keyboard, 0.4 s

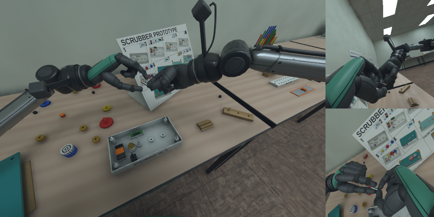R -48 190 270, -87 41 -27, -12 36 93, 0, tips 18 38 107, 19 54 108, 7 44 64, -10 43 57, -22 41 52. L -61 173 273, 85 52 -4, -50 79 -35, 13, tips 15 -27 124, 15 -66 125, 6 -43 74, -10 -40 66, -21 -39 60. Base. Head 0 26. Camera 370, 0 72 69, 100 0 0

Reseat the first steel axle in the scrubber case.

L> x7 thumb 0 -4 0 index 0 4 0
